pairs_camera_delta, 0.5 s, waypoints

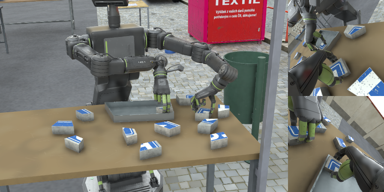R 100 55 1662, 3 96 26, 5 26 -96, 40, tips 14 19 124, 24 74 125, 6 74 126, -10 43 56, -22 41 51. L 277 67 1641, 4 93 37, 92 11 -38, 52, tips 15 -13 124, 24 -80 125, 7 -80 125, -10 -41 57, -21 -41 52. Base. Camera 705, -3 -93 -36

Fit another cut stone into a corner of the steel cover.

R: position x=+0 y=+2 z=-4 rotation rx=-0.1 ry=-0.1 rz=-0.1 grip=+10 thumb thumb_x=+0 thumb_y=-7 thumb_z=+0 index index_x=+0 index_y=+7 index_z=+0 middle middle_x=+0 middle_y=+7 middle_z=+0 ring ring_x=+0 ring_y=-1 ring_z=+0 little little_x=+0 little_y=-1 little_z=+1 | L: position x=+0 y=+0 z=+0 rotation rx=+0.0 ry=+0.0 rz=-0.1 grip=-14 thumb thumb_x=+3 thumb_y=-30 thumb_z=-7 index index_x=-1 index_y=+16 index_z=-2 middle middle_x=-1 middle_y=+15 middle_z=-3 ring ring_x=+0 ring_y=+0 ring_z=+0 little little_x=+0 little_y=+0 little_z=+0 | base forward=+0 left=+0 turn_left=+0.0
